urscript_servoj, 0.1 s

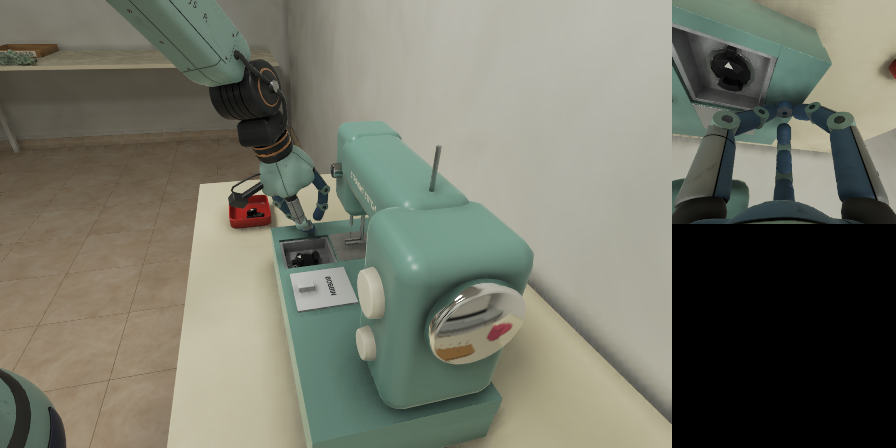R joints -30 11 117 -28 23 -23, 433 231 95, 36 10 -93, 21 96 19, 19, tips 0 -18 146, 16 11 146, -14 8 145. Torso joints 157. Base. Camera 293 -342 447, 27 81 -52, 95 -30 2
servoj([-0.5294, 0.2001, 2.0334, -0.4927, 0.4004, -0.3929])
rq_move(221)
set_thumb([0.000, -0.018, 0.146])
set_index([0.016, 0.011, 0.146])
set_middle([-0.014, 0.008, 0.145])
set_torso([0.157])
set_base([0.000, 0.000, 0.0000])

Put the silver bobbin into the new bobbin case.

servoj([-0.5270, 0.1924, 2.0340, -0.4828, 0.4056, -0.4052])
rq_move(252)
set_thumb([0.000, -0.013, 0.144])
set_index([0.010, 0.005, 0.143])
set_middle([-0.010, 0.006, 0.144])
